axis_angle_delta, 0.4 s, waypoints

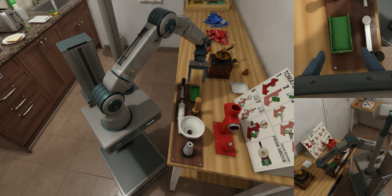R 126 532 900, 27 -33 -90, -76 -65 1, 76. Base. Camera 524 -91 1571, -55 34 -76, 60 80 -8

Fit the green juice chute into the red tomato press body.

position: 1.5 -1.3 -5.6; rotation: 0.71 -0.18 0.68 1.3
base: 0.0 0.0 0.0
